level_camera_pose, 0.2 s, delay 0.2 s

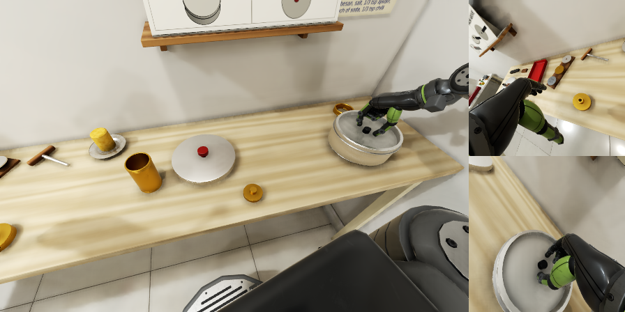R 410 378 445, -3 100 3, -59 -4 81, 22, tips 15 21 124, 15 73 125, 6 43 74, -10 40 66, -22 40 59. L -541 254 63, -2 100 2, 80 3 -60, 96, tips 15 12 123, 21 -106 124, 4 -106 125, -13 -107 122, -28 -104 102. Base. Camera 451, 0 75 66, 100 0 0
R603594361497600503441496581022t500500500i500500500m500500500r500500500l500500500 L365564266498600502580503440096t500500500i500500500m500500500r500500500l500500500 B500500500

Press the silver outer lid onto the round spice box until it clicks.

R599583361497600503441496581022l501499501
